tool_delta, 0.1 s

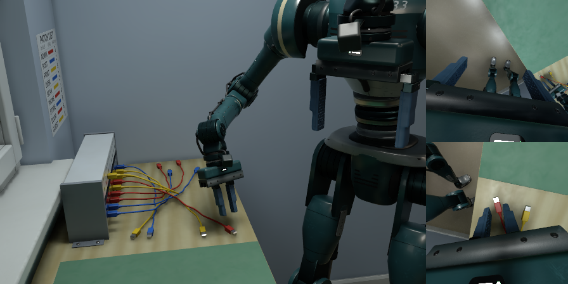R 20 549 1030, 18 94 -29, -85 0 -53, 24. L 191 188 573, 0 100 0, -73 0 68, 110. Base. Camera 615, -1 33 94, 100 4 0

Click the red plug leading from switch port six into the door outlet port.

R496500512500500499500 L500500500 B500500500
